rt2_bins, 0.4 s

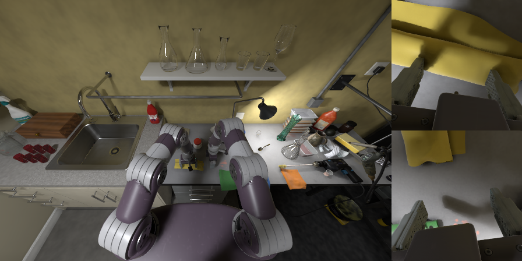R 489 -114 850, 0 0 -100, 100 0 0, 94. L 457 49 831, 0 -1 -100, 4 -100 1, 92. Base. Head 0 48. Camera 23 -1 1694, 67 0 -74, 0 -100 0

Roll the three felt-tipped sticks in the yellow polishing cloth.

0 128 128 128 128 128 128 1 134 128 136 128 128 111 6 128 128 128 128 128
